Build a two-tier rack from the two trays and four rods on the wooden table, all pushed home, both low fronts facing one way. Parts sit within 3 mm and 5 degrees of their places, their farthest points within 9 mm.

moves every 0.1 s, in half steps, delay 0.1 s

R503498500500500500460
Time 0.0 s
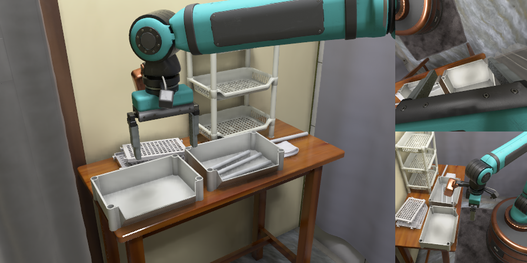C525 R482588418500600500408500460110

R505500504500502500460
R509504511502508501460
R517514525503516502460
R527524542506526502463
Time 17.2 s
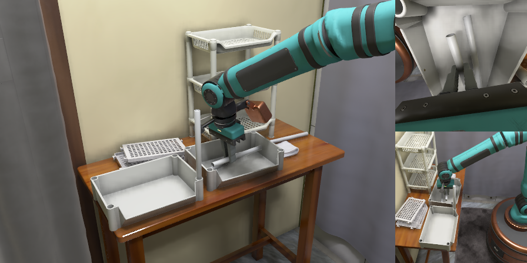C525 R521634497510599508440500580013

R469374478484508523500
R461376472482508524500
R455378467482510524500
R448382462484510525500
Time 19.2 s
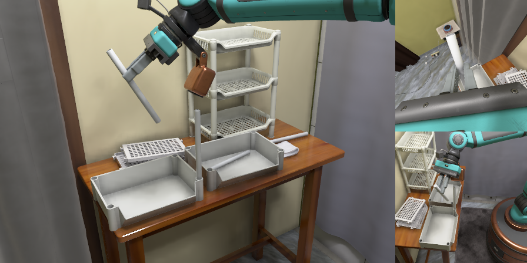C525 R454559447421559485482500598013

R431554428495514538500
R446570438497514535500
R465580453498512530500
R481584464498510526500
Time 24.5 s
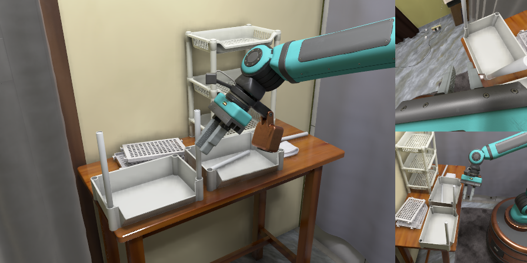C525 R505600445445581479464500593026

R559522582518484459500
R541528589518484459500
R529528593518486459500
R515532595519486460500
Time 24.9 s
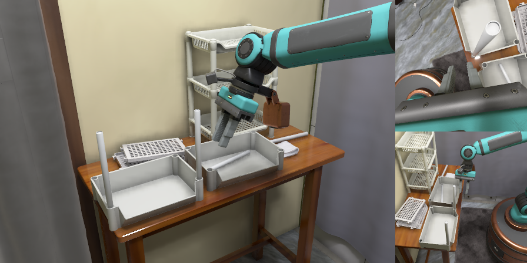C525 R512605461469594484455500589026

R506534594521486461500
R496536591521486461500
R490538589523486462500
R485540585523486462500
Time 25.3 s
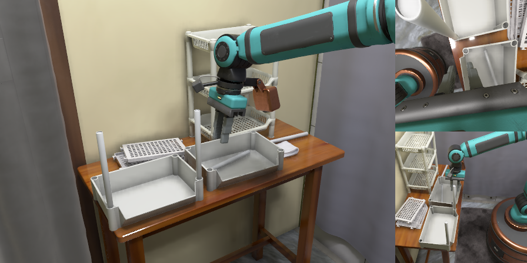C525 R512611476490599494449500586026

R483542581524484463500
R484546577524484463500
R486548571526486464500
R493550561523486468500
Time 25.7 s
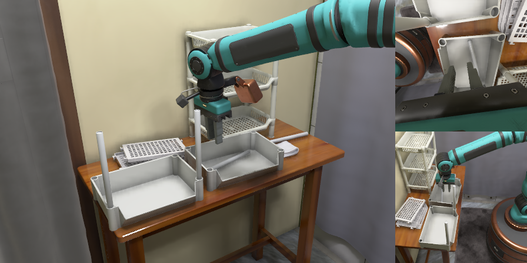C525 R509619490512599509441500581026

R498548550523488472500
R503540534517490480500
R505530521512494487500
hold
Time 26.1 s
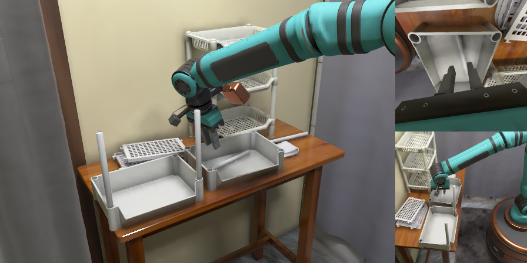C525 R509627497526594522436500577026

hold
hold
R503510502
R508524506
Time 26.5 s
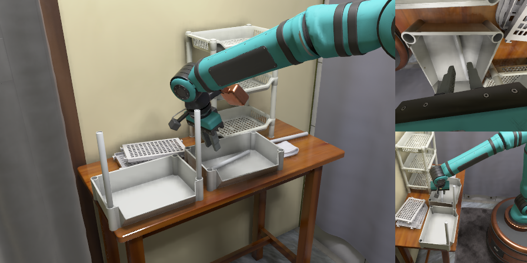C525 R509628498526594522435500576026

R513548512
R519564514
R521570515500502500500
R521562515
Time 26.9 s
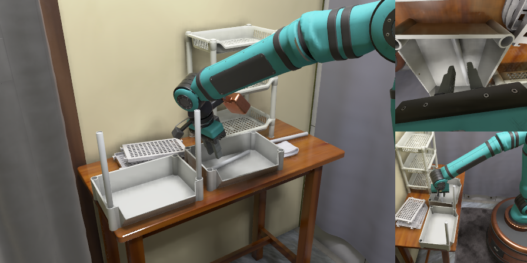C525 R511638500526594522436500577026

R516548512
R511534508
R508520503
R506510502
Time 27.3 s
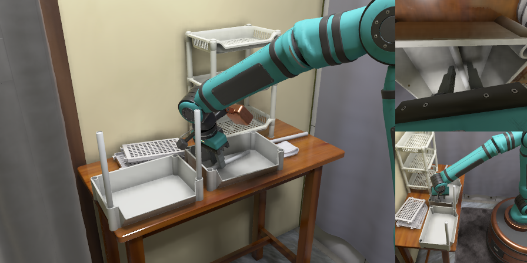C525 R513646502526594522436500577026

hold
hold
R503498500500500500474
hold
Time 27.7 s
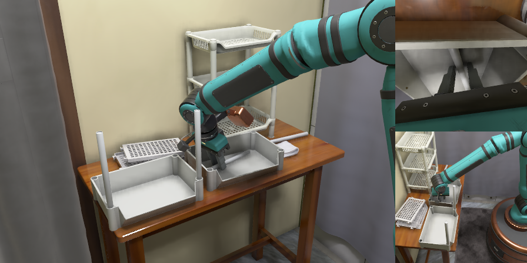C525 R514647502526594522436500577014

hold
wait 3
R501490498499500502500
R501482498
R501470498498500503500
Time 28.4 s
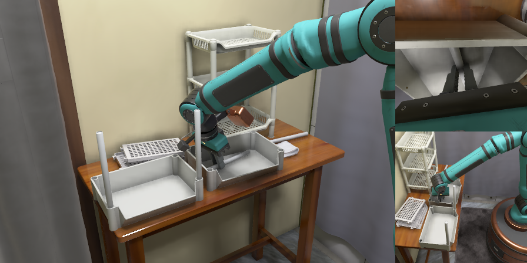C525 R514645502526594521436500577013

R502464497496498505500
R502460497494498508500
R501458496493500510500
R501458496491500509500
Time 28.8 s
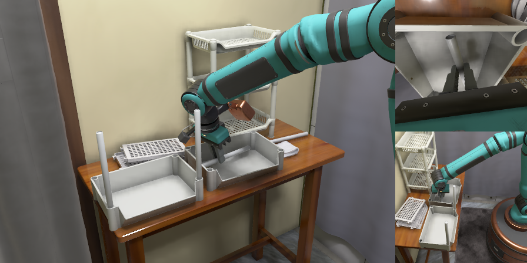C525 R514640502522596519436500577013

R500458493490500510500
R500460490492498511500
R498460489492498511500
R496460485492498511500
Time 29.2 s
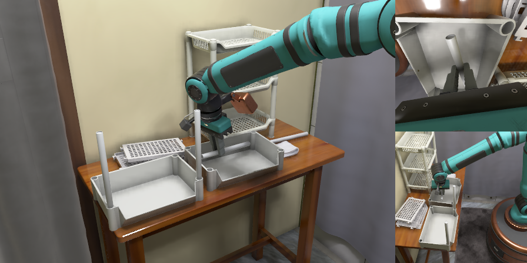C525 R513633500516598513435500576013

R493456483489498512500
R489446475485498517500
R483434465482498522500
R475426452477498528500
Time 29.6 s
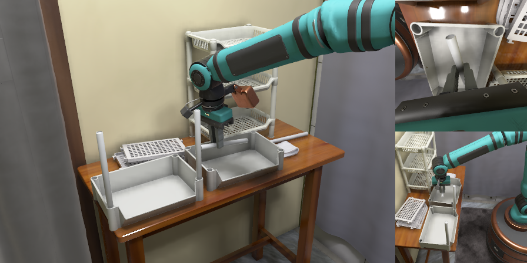C525 R511624496507600505434500575013

R468420445473496530500
R462422440471496533500
R455426440471496533500
R447432440470496535500
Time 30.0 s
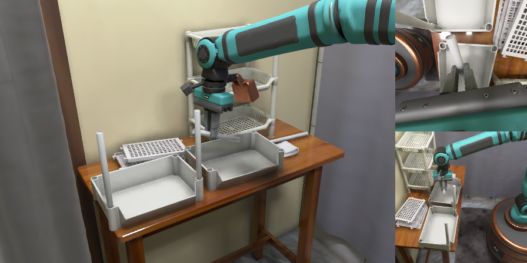C525 R505610486488599489433500574013

R441438438469494532500
R433446439468494534500
R426450442469494532500
R418456443468492534500
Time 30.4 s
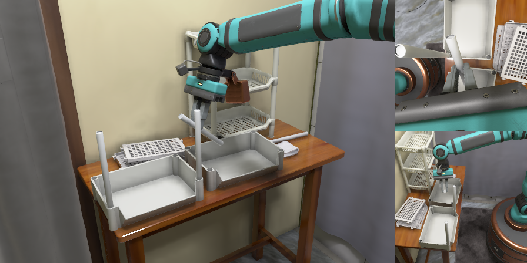C525 R493600475469590470430500571013

R411460445468492531500
R400466450468490531500
R392472454468490531500
R383478460468488531500
